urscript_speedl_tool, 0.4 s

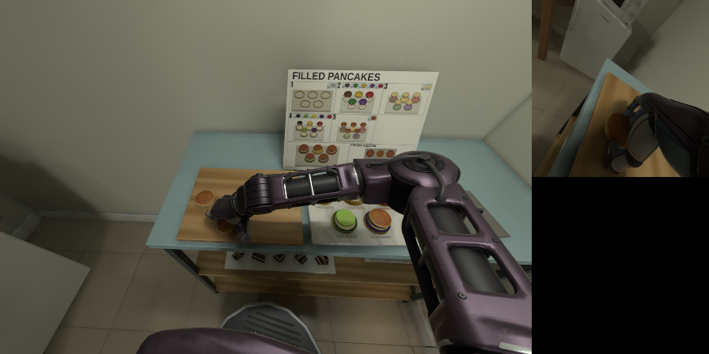R -106 497 238, 0 100 0, -94 0 35, 28, tips 13 12 90, 13 69 91, 5 36 58, -8 34 52, -17 33 47. Base. Camera 507, 0 77 63, 100 0 0

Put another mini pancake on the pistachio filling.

speedl(in_tool([-0.001, 0.001, -0.010, 0.00, 0.00, 0.00]), a=5)
rq_move(219)
set_thumb([0.000, 0.000, 0.000])
set_index([0.000, 0.000, 0.000])
set_middle([0.000, 0.003, -0.004])
set_ring([0.000, 0.002, -0.004])
set_little([-0.001, 0.003, -0.004])
set_base([0.000, 0.000, 0.000])
